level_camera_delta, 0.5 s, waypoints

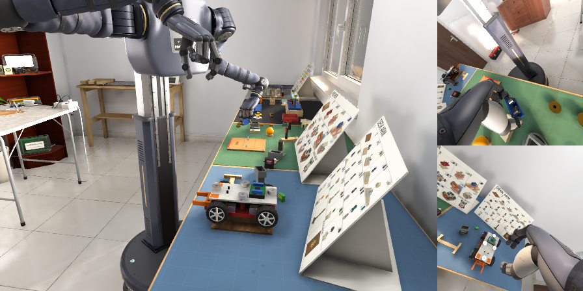R -47 74 744, 0 100 0, 96 0 -27, 37, tips 15 21 124, 24 73 125, 6 73 125, -10 40 66, -22 39 60. L 146 410 1560, 0 100 0, 71 0 70, 26, tips 19 -17 124, 14 -73 125, 6 -44 63, -10 -41 57, -22 -41 52. Base. Camera 1216, 0 33 94, 100 0 0

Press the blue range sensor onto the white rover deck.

R500500500500500500501t500501500i500501500m500500500r500500500l500500500 L500493500500500500486t500465489i506533489m500499499r500498499l500500500 B500500500
